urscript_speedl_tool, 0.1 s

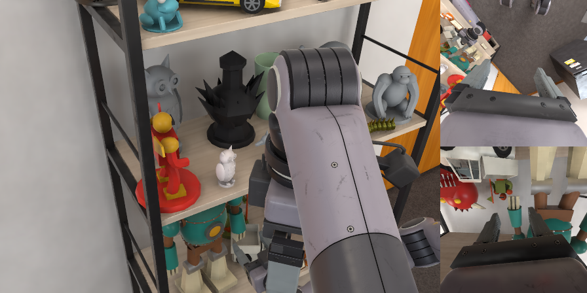R 73 809 701, -39 17 91, -90 15 -41, 60. L 75 382 315, 0 100 0, -28 0 -96, 94. Camera 968, 0 60 80, 100 0 0

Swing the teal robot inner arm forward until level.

speedl(in_tool([0.006, -0.004, 0.008, 0.00, 0.00, 0.00]), a=5) # right
rq_move(92) # right
speedl(in_tool([0.000, 0.000, 0.000, 0.00, 0.00, 0.00]), a=5) # left
rq_move(0) # left
